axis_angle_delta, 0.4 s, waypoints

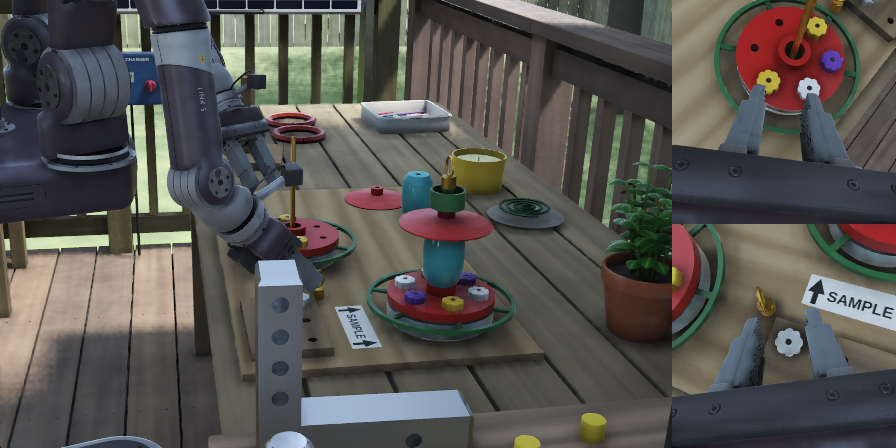R 297 -401 67, 68 16 -72, 22 -97 -1, 39. L 341 -138 124, 22 -66 -72, -95 -31 0, 34. Camera -167 -1448 557, 42 84 -34, 90 -43 2

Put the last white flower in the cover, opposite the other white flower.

right position: 0.0 0.0 -2.3
left position: 0.0 0.0 0.0; rotation: 0.36 0.93 -0.05 0.1
